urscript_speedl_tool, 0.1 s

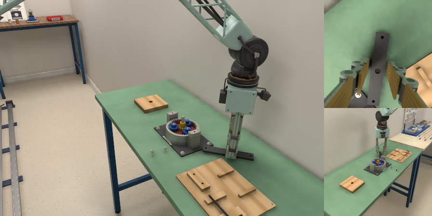R 239 542 727, 0 100 0, -25 0 -97, 42. Base. Camera 575, 0 47 88, 100 0 0

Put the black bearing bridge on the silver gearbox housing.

speedl(in_tool([-0.006, -0.004, 0.007, 0.01, 0.05, -0.01]), a=5)
rq_move(195)
set_base([0.000, 0.000, 0.00])
